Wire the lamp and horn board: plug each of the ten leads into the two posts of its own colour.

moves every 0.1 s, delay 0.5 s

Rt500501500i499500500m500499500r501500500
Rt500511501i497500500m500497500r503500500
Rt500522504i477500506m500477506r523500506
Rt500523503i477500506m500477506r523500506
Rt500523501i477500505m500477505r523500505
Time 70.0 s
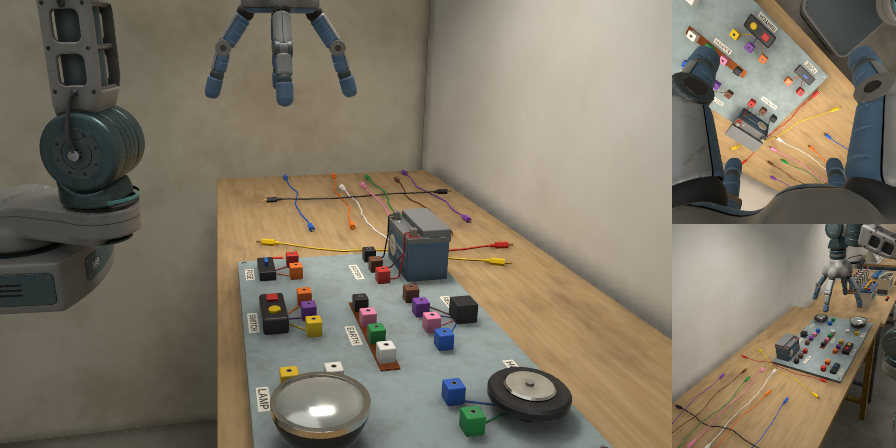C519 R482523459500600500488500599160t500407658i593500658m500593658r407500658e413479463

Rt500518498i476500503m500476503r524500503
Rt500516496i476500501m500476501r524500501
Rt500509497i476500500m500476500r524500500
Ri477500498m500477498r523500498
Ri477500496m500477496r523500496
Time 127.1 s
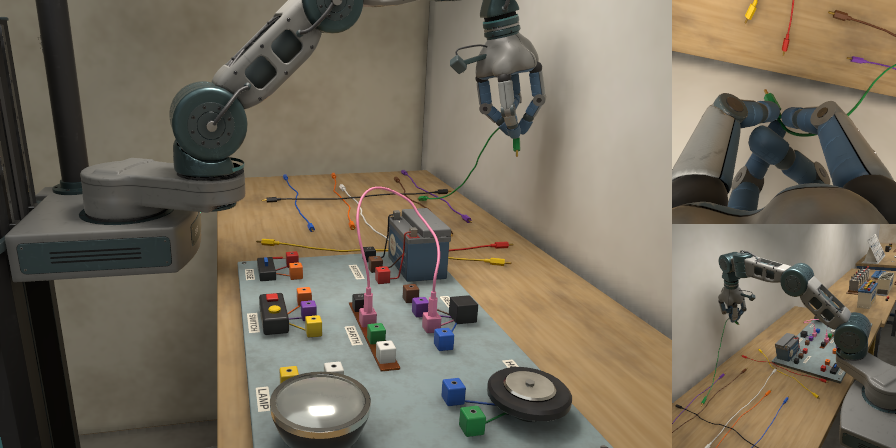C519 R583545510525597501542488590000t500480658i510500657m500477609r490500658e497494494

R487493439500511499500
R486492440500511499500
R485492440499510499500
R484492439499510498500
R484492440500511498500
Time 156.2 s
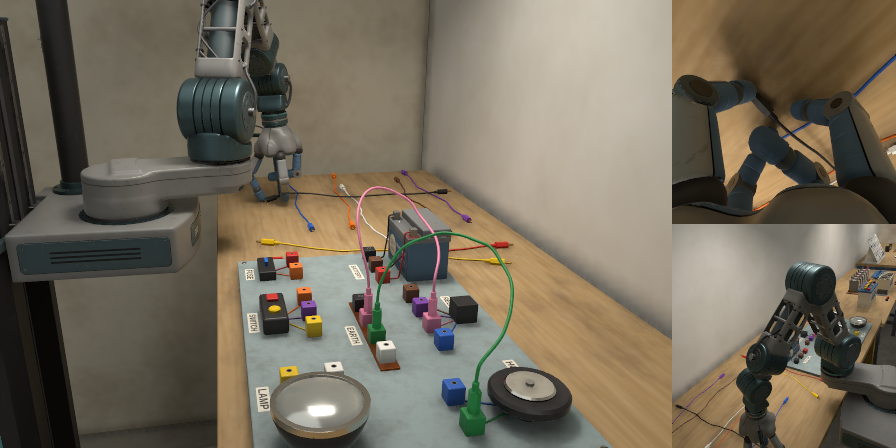C519 R470597588509600502598491519009t500449657i522500657m500477609r478500658e454479539

Ri491500500r510500500
Ri491500498r509500498
Rt500499500
Ri495500499
hold
hold
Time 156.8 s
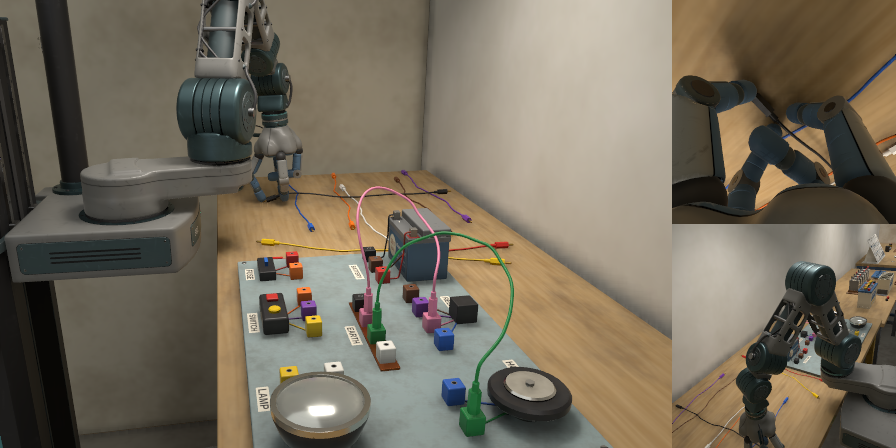C519 R470596588509600502598491519009t500449658i515500658m500477609r486500658e454479539

Rt500499500
hold
hold
R501495500t500500499
R501488500t500501500
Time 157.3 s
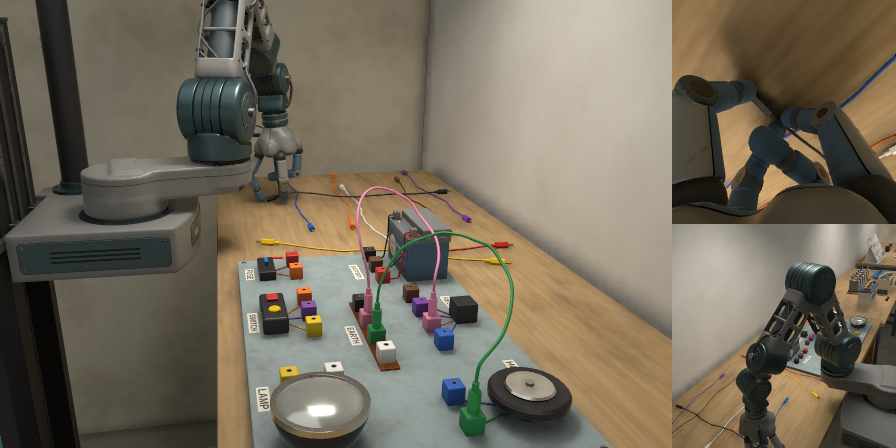C519 R470596588509600502598491519009t500448658i509500657m500477609r490500657e454479539

R500480500t500501500
R499475500
R500477500
R500483500
R500492500
R500497500
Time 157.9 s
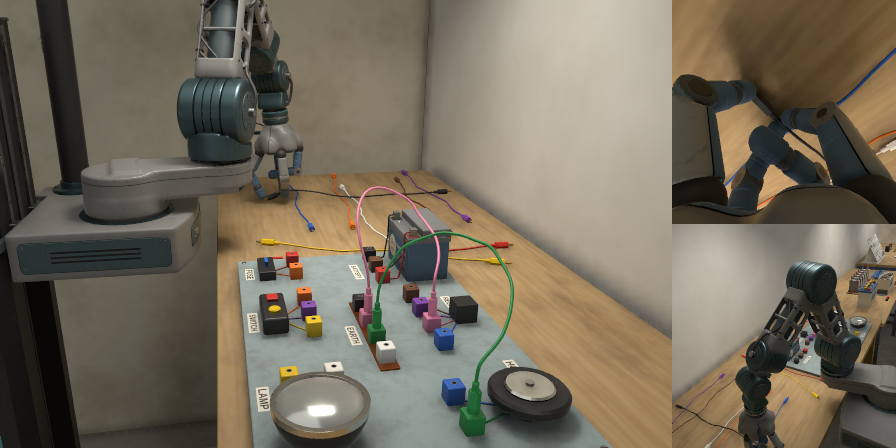C519 R471593588509600502598491519009t500449657i509500657m500477609r490500657e454477536

hold
hold
Rt500511500
Rt500518503
hold
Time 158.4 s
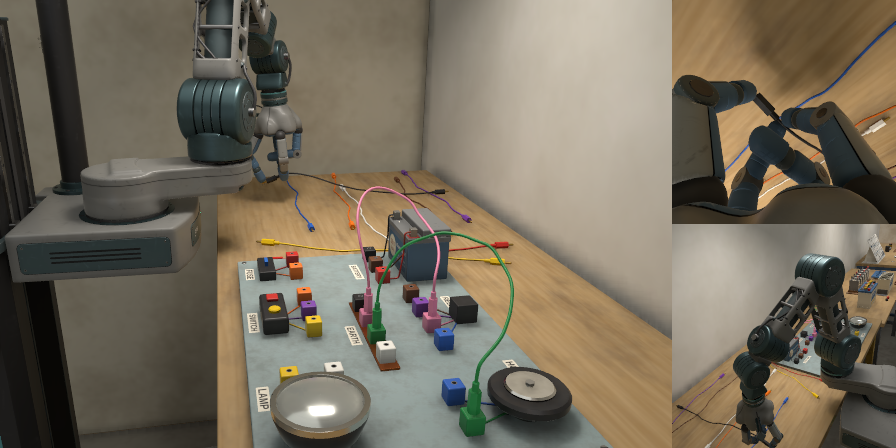C519 R470584588509600502598490519009t500449657i509500657m500477609r490500657e453476531

Rt500520500
Rt500518498
Rt500516497
Rt500516495
Rt500513495
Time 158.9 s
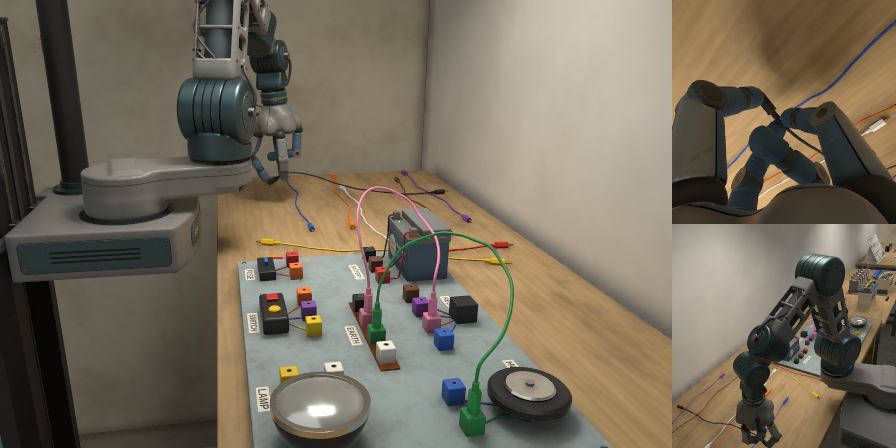C519 R470584588509600502598490519000t500464660i509500657m500477609r490500657e453476531

Rt500507496
Rt500499499
Rt500495501
Rt500495502
Rt500496502
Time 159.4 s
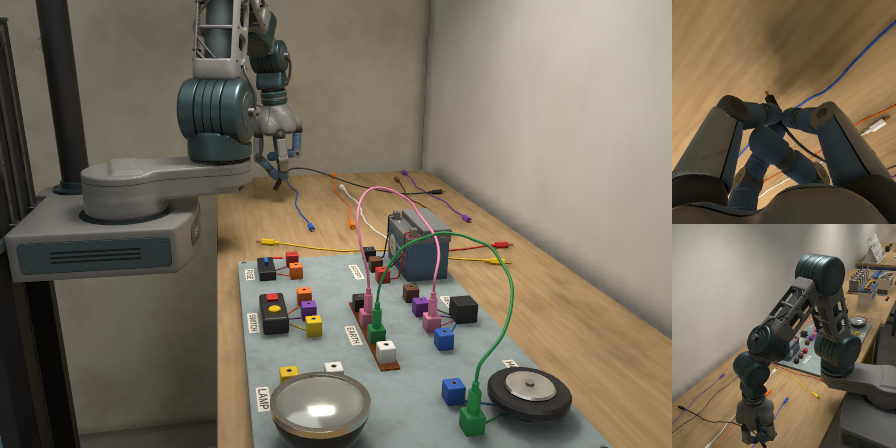C519 R470584588509600502598490519000t500486656i509500657m500477609r490500657e453476531

Rt500497501
hold
hold
R501494498500499500500
R503486495499499501500
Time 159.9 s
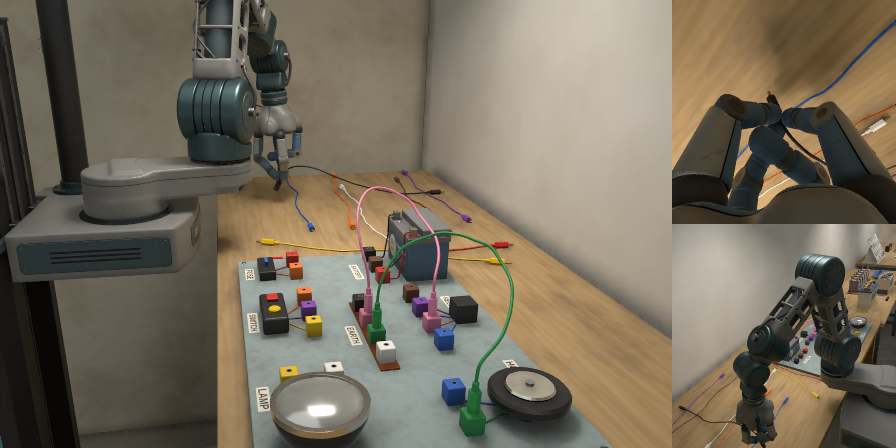C519 R470584588509600502598490519000t500482657i509500657m500477609r490500657e453476531

R505476490499498502500
R507466485499498502500
R509455481499497503500
R511449477499496504500
R514450470499496504500
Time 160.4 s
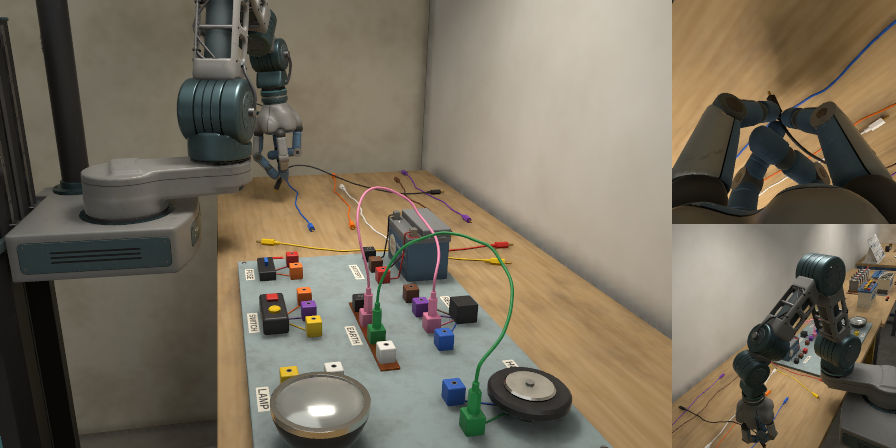C519 R471583588509600502598491520000t500480658i509500657m500477609r490500657e453475530

R517456462499496502500
R520467454500496500500
R523478447501496498500
R524490443501495496500
R524497442502495494500e487504453
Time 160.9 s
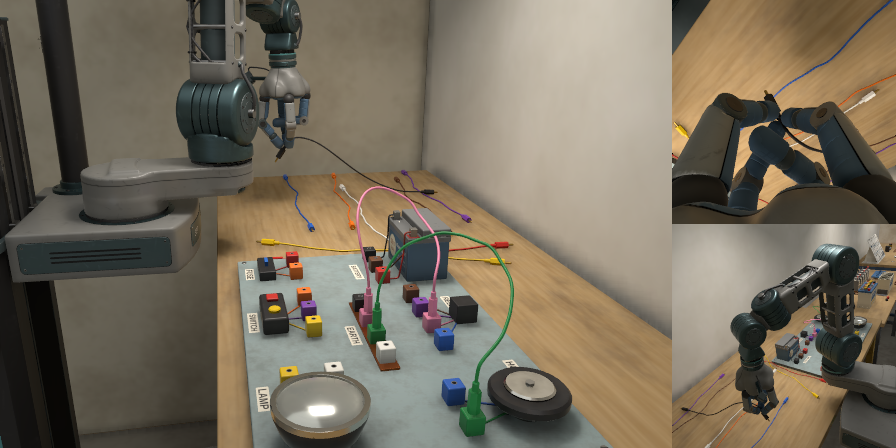C519 R476559576503600501596496526000t500480658i509500657m500477609r490500657e452472510

R524501443502496494500
R525502442502497494500
R525503442501497494500
R524502442501496494500
R524503443502496493500
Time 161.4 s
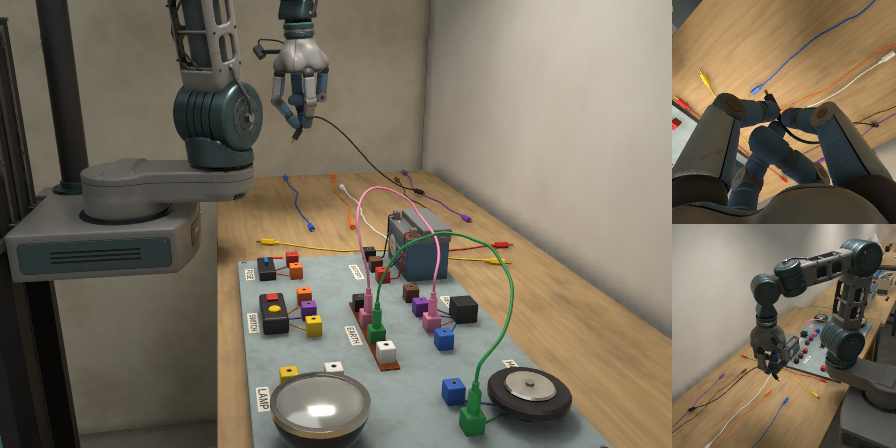C519 R488548549508600505594491534000t500480658i509500657m500477609r490500657e445474485

R525505443502497492500
R524509443504497489500
R522515445505497487500
R519520450506498484500e478499493
R517524458506498484500e487495490
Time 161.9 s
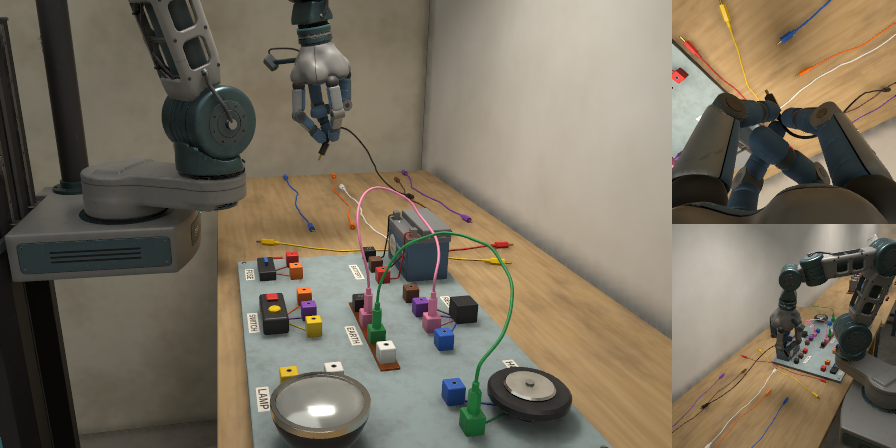C519 R501550518519598510589479540000t500480658i509500657m500477609r490500657e432476469

R511527472505499488500e500493490
R506529485503500493500e511492491
R503531495e519493493
R500531499501500499500e523495495
R499526501e520497497
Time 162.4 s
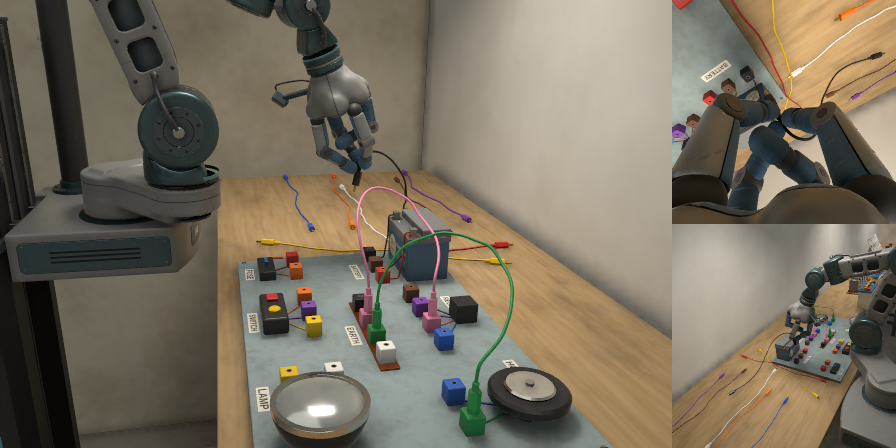C519 R513558491540589520579455541000t500480658i509500657m500477609r490500657e421475464

R499519502e515499499
R500510502
hold
hold
hold
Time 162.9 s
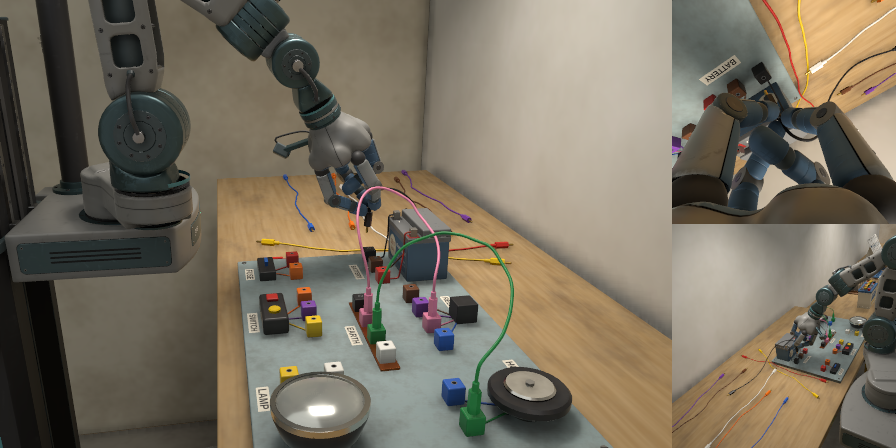C519 R515574486546586523576449540000t500480658i509500657m500477609r490500657e430472461

hold
hold
hold
hold
hold
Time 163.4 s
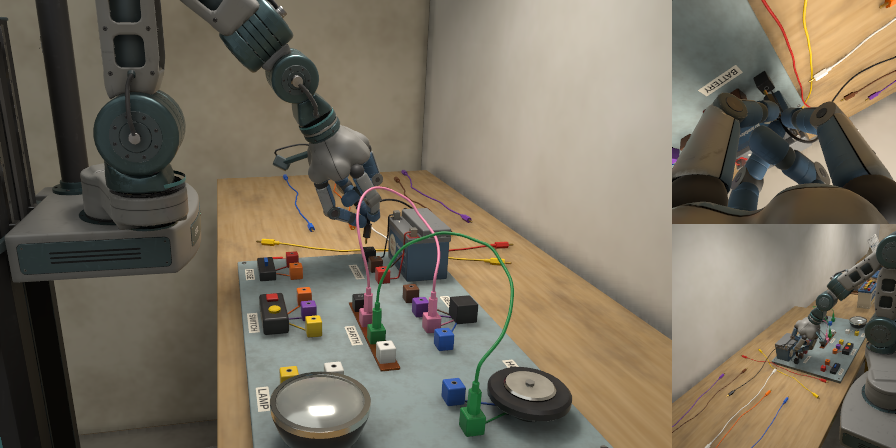C519 R515576487546586523576449540000t500480658i509500657m500477609r490500657e432472461

hold
hold
hold
hold
hold
